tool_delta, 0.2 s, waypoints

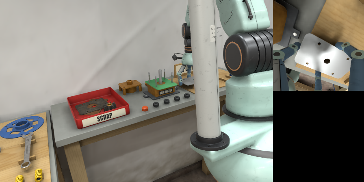R 246 380 1002, 0 100 -1, 92 1 38, 101, tips 0 -58 147, 50 28 146, -51 28 146. Base. Camera 408, -3 38 92, 100 9 0

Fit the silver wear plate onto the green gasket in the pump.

R501500461500500500486t500505500i489496500m510496500 B500500500
